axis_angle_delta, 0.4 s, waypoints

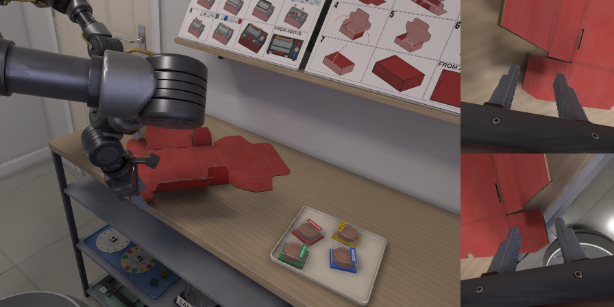R 427 -109 841, 40 18 -90, -20 -94 -28, 45. L 500 230 838, 30 -21 -93, -20 -97 15, 45. Base. Camera 269 -829 1417, 42 74 -52, 89 -46 7

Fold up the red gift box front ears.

right position: 0.0 0.0 0.0; rotation: 0.96 -0.27 0.00 0.1
left position: -0.1 0.0 0.0; rotation: -0.34 -0.94 -0.08 0.3
base: 0.0 0.0 0.0
